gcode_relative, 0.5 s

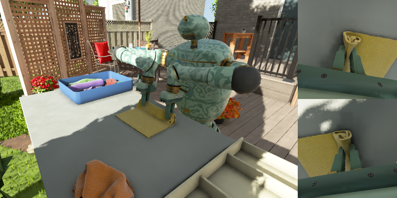R 446 -75 835, 14 -1 -99, -99 -9 -14, 11. L 441 110 835, 14 1 -99, 99 3 14, 13. Base. Camera 975 620 1232, -58 -72 -39, -78 62 1

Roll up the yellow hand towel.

T1 G91 G1 X-2.6 Y0.9 Z15.5 A0.1 B15.8 C0.0 S5.6
T2 G91 G1 X-2.2 Y0.8 Z16.4 A-0.5 B16.2 C-0.5 S6.7
